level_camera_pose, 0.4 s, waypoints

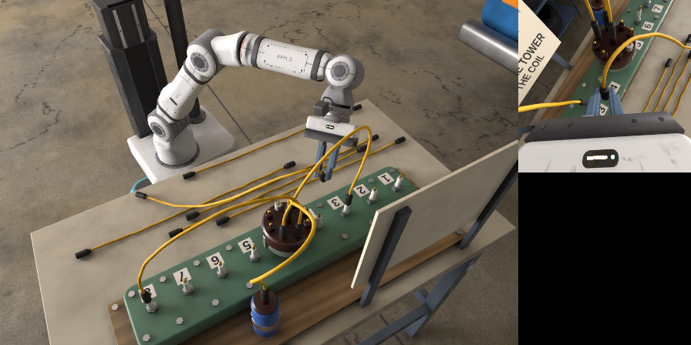R 125 680 583, -20 79 -58, -88 13 46, 15. Base. Camera 867, -2 76 65, 100 3 0
R531670396480579442412513546015 B500500500

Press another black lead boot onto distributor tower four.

R525664378476561424406505534000
